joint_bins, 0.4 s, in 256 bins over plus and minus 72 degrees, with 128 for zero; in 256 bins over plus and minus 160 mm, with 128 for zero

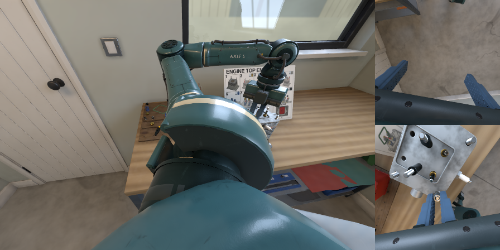R joints 113 57 58 121 -107 -94 114, -112 -504 179, 0 0 -100, -90 44 0, 12. L joints 114 18 -99 80 -67 93 -119, 488 53 224, 0 0 -100, 0 100 0, 110. Torso joints 367. Base. Head -77 40. Camera 47 -82 454, 17 -75 -64, -98 -22 0

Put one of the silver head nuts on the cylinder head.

125 128 129 129 129 127 154 63 128 128 128 128 128 128 128 255 128 128 128 128 128 128
